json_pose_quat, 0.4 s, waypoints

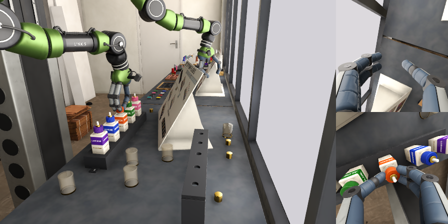R 215 62 128, -5 -24 -97, -20 -95 24, 20, tips 0 -19 144, 12 17 146, -12 18 146. L 554 559 180, 34 -1 -94, -93 -17 -34, 40, tips 0 29 146, 12 -28 147, -12 -28 147. Base. Camera 550 -711 377, -18 93 -32, 98 18 -2
{"right": {"position": [0.215, 0.062, 0.128], "rotation": [0.121, 0.987, -0.105, -0.013], "gripper": 0.020, "thumb": [0.000, -0.019, 0.144], "index": [0.012, 0.017, 0.146], "middle": [-0.012, 0.018, 0.146]}, "left": {"position": [0.554, 0.559, 0.180], "rotation": [0.110, -0.752, 0.636, -0.136], "gripper": 0.040, "thumb": [0.000, 0.029, 0.146], "index": [0.012, -0.028, 0.147], "middle": [-0.012, -0.028, 0.147]}, "base": [0.000, 0.000, 0.000]}

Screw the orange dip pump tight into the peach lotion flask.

{"right": {"position": [0.214, 0.062, 0.131], "rotation": [0.122, 0.986, 0.109, 0.013], "gripper": 0.026, "thumb": [0.000, -0.023, 0.144], "index": [0.012, 0.021, 0.146], "middle": [-0.012, 0.022, 0.147]}, "left": {"position": [0.553, 0.559, 0.180], "thumb": [0.000, 0.029, 0.145], "index": [0.012, -0.029, 0.147]}, "base": [-0.001, -0.001, 0.000]}
